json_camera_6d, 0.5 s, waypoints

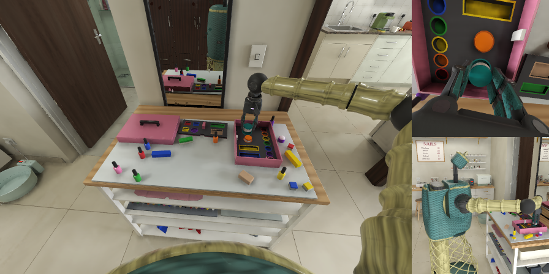R 226 -66 870, 0 74 67, -96 -18 20, 43. Base. Head -7 43. Camera 617, 0 -73 -68
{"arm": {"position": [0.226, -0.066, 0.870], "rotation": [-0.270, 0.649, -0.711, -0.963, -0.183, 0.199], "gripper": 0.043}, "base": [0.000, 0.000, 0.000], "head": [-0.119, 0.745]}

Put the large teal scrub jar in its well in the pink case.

{"arm": {"position": [0.225, -0.063, 0.873], "rotation": [-0.282, 0.653, -0.702, -0.959, -0.191, 0.208], "gripper": 0.037}, "base": [0.000, 0.000, 0.000], "head": [-0.118, 0.745]}
